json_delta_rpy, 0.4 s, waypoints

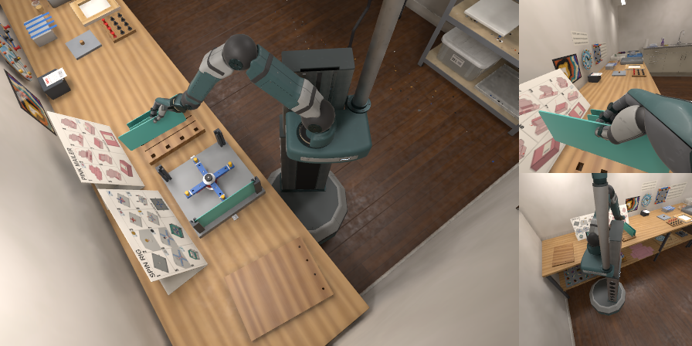R -69 -657 1039, 38 -61 -69, -85 -53 0, 0, tips 16 41 124, 24 54 125, 7 54 125. Base. Camera 684 -126 2100, -42 -7 -90, -1 100 -8

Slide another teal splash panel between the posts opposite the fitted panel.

{"arm": {"position": {"x": 72.9, "y": 142.1, "z": 20.0}, "rotation": {"roll": -1.4, "pitch": -2.4, "yaw": 1.9}, "thumb": {"thumb_x": 2.7, "thumb_y": 21.0, "thumb_z": -9.0}, "index": {"index_x": -2.3, "index_y": -10.1, "index_z": -4.0}, "middle": {"middle_x": -1.8, "middle_y": -10.8, "middle_z": -5.6}}, "base": {"forward": 0.1, "left": 0.0, "turn_left": 0.0}}
